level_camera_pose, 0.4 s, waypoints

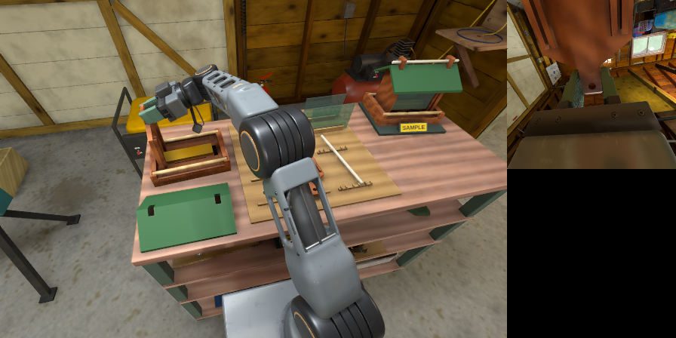R -286 362 527, -91 32 -27, 28 0 -96, 30. Base. Head -12 48. Camera 1426, 0 74 67, 100 0 0
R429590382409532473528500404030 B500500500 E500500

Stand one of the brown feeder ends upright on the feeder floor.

R428590382410533473529500404040
